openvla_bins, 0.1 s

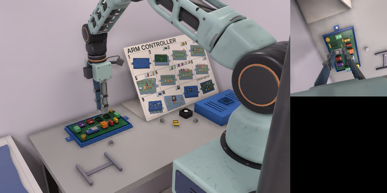R -162 37 1086, 2 89 45, 57 36 -74, 29. Base. Camera 598, -1 -89 -45

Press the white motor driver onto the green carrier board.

125 133 131 128 128 128 1 128 128 128
